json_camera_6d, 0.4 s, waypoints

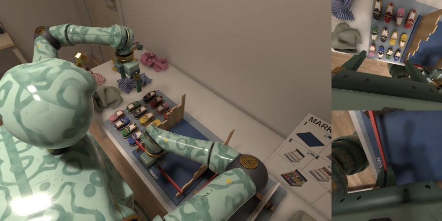R -37 225 749, 1 65 76, 75 -50 42, 5. L -155 -124 797, 2 65 76, 66 56 -50, 110. Base. Camera 799, -2 -65 -76
{"right": {"position": [-0.037, 0.225, 0.749], "rotation": [-0.658, -0.567, 0.497, 0.753, -0.505, 0.422], "gripper": 0.005}, "left": {"position": [-0.155, -0.124, 0.797], "rotation": [0.750, -0.513, 0.417, 0.661, 0.563, -0.497], "gripper": 0.110}, "base": [0.000, 0.000, 0.000]}

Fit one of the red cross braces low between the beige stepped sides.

{"right": {"position": [-0.035, 0.229, 0.752], "rotation": [-0.658, -0.566, 0.497, 0.753, -0.505, 0.423], "gripper": 0.000}, "left": {"position": [-0.154, -0.124, 0.797], "rotation": [0.750, -0.513, 0.417, 0.661, 0.563, -0.497], "gripper": 0.110}, "base": [0.000, 0.000, 0.000]}
